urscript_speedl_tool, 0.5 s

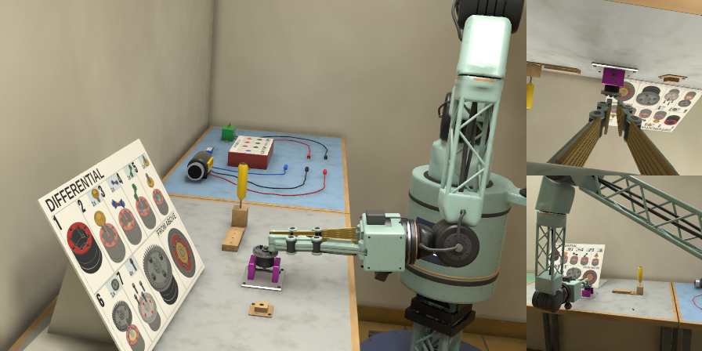R 71 490 1246, -99 10 10, -10 0 -99, 13. Base. Camera 584, 2 28 96, 100 -7 0

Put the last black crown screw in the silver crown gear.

speedl(in_tool([-0.016, -0.083, -0.031, 0.37, 0.31, 0.42]), a=5)
rq_move(212)
set_base([0.000, 0.000, 0.000])
